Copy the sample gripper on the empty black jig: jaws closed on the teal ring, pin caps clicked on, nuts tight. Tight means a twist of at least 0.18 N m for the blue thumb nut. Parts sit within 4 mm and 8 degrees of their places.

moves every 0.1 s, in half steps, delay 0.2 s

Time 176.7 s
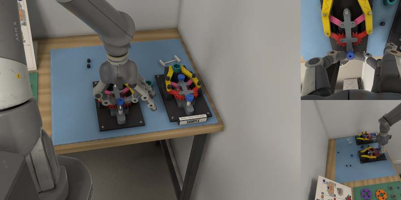C545 R487695440504600500599496511020t500476657i530606671m500519660r470600674e434555393

R500518500
R500518500
R500510500
hold
hold
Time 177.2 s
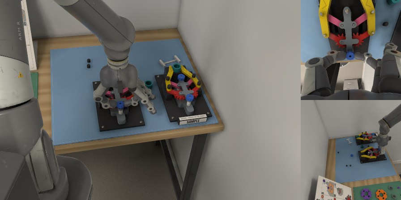C545 R487699440504600501599496511020t500476657i530606671m500519660r470600674e435556396

R499502498500512500500t500505498m500492497r500499500
R500502497500528497500t500507497i500502498m500489495
R500502497500554497500r500498500
R499500498499580498500t500507497m500488495r500497501e451528522
R500500500500598500500r500496502
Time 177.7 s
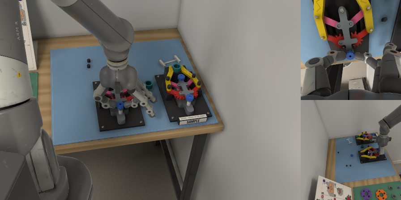C545 R487699439505600500600495496019t500476657i530605672m500518660r470599675e433557396

R500502500500608500500
R500500500500612500500
R500500500500614500500
R500502500500614500500e450558533
R500500500498614501500
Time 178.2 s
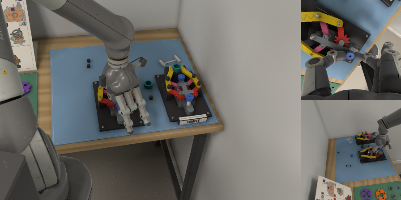C545 R487699439503600496550495414019t500476657i530602674m500518660r470595676e419567404

R498500501498612501500
R500502500500610500500
R500500500500598500500
R500500500500582500500t500505498i500505497m500491496
R500500500500554500500t500502500i500502499m500497499
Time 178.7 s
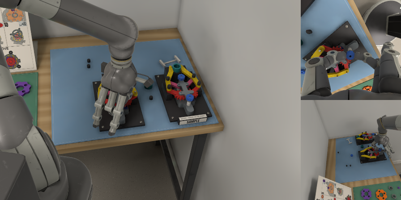C545 R487699439497600496447495415019t500476657i530602674m500518660r470595677e407583412

R500500500500524500500t500499500i500500501m500501500
R500500500500494500500t500498500m500502500
R500498500500468500500t500496500m500503500
R502498499500438500500t500495500m500504499
R502498499500412500500i500511493m500505499r500515492
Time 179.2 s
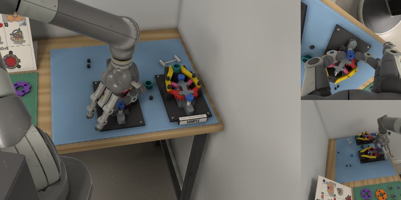C545 R486699439496600497426495433023t500474658i530602674m500521661r470595677e403589414

R502500499500396500500t500499500i500515490r500522487
R500500500500390500500t500501500i500511493m500502500r500522486
R500500500500388500500i500511491r500515489
R500498500500388500500i500510492r500509492
R503498500500388500500i500509492r500506495
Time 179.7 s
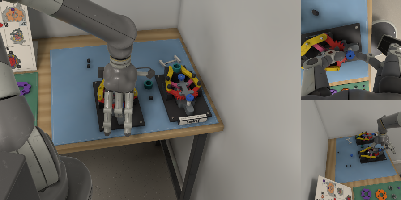C545 R487699439500600495509495400031t500471657i530615665m500526660r470617664e411576409

R503500500502388499500i500508493
R500500500502390499500i500505496
R500498500500392500500t500504500m500496500
R500498500500408500500t500505500m500495500
R500500500500430500500m500495500
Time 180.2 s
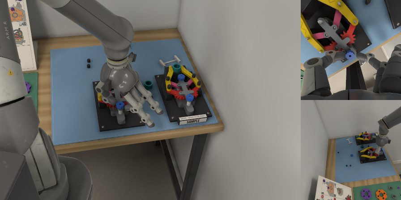C545 R487699439504600498588495452030t500472657i530624658m500526660r470625657e425562400

R500500500500454500500t500498500m500495500
R500500500500478500500t500499500m500498499
R500502500500502500500t500502498i500496503m500495497r500497503
R500502500500524500500t500506497i500493506m500491495r500493506
R500502500500554500500t500506497i500493506m500490495r500493506
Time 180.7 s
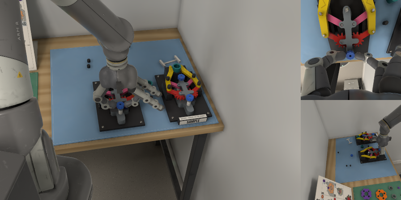C545 R487699439505600501599495510023t500474658i530625657m500520660r470624657e434556396

R499500498500582500500t500507498i500492506m500490496r500492506e454528523
R499500498500600500500i500492506r500492506
R500500500500608500500t500507498i500492506r500492506
R500500500500612500500i500492505m500490496r500492505
R500500500500614500500i500492505r500493505
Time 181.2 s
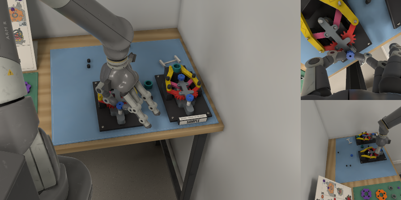C545 R487699439504600497582495443019t500476657i530613666m500519659r470613666e425562400

R500500500500614500500i500492504r500495503
R500500500500612500500i500492504m500489495r500496502
R498502501498612501500i500493504r500499500
R498502501498610501500i500493503r500498501
R500500500500598500500r500496502
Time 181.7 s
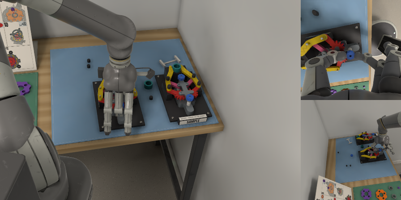C545 R487699439500600495497495400019t500476657i530602673m500519659r470604672e411576409

R500500500500582500500t500505498i500498501m500492496r500496502
R500500500500554500500t500502499i500502499m500497499r500501500
R500500500500524500500t500499500i500503499m500501500r500503498
R500500500501494502500t500498500i500503499m500502500
R502498499500468500500t500496500m500503500
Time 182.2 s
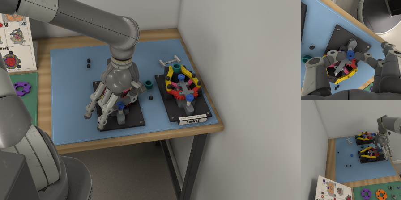C545 R486699439496600497422495437020t500476657i530596675m500520660r470603673e404588414

R502498499500438500500t500496500m500503500
R500500500500412500500
R502500499500396500500t500499500i500508495m500503500r500507496
R502498499500390500500i500516490r500513491
R500498500500388500500i500516490r500515490
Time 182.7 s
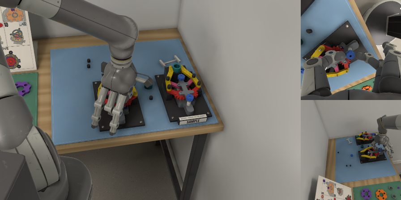C545 R487699439497600496456495410028t500472657i530599675m500523660r470604672e408582412

R500500500502388499500i500515489r500513490
R503500500502388499500t500500501i500511492r500508493
R503498500500390500500i500508494r500504497
R500500500500390500500r500505496
R500500500502392499500t500505500i500502498m500496500
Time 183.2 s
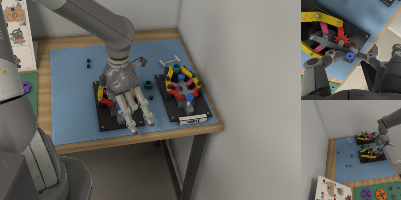C545 R487699439503600496568495427030t500472658i530622660m500525660r470619662e419567404

R500498500502408499500i500501499m500495500e539472475
R500498500500430500500t500505500m500495500
R498500501500454500500t500498500m500495500
R500500500500476500500t500499499m500498499
R500500500500490500500t500502498i500499501m500494497r500497502
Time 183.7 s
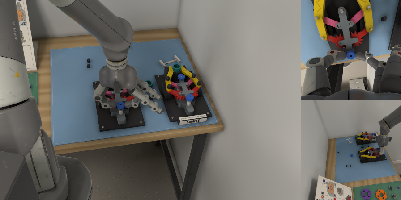C545 R487699439505600501600495504023t500476658i530623659m500522660r470624657e431557397

R500500500t500507497i500495504m500491495r500493506
Rt500507497i500491507m500491495r500493506
Rt500508497i500492507m500490496r500492506
Ri500492506r500492506
Ri500492505r500492506
